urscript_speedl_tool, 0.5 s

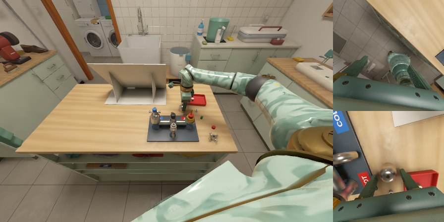R 105 493 490, -1 100 0, 2 0 100, 63. L -430 258 99, 0 100 0, 89 0 45, 110. Base. Head -27 48. Camera 538, 0 75 67, 100 0 0

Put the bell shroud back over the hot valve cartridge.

speedl(in_tool([0.001, -0.001, 0.043, 0.00, 0.00, 0.00]), a=5) # right
rq_move(109) # right
speedl(in_tool([0.000, 0.000, 0.000, 0.00, 0.00, 0.00]), a=5) # left
rq_move(0) # left
set_base([0.000, 0.000, 0.000])
set_head([0.00, 0.00])
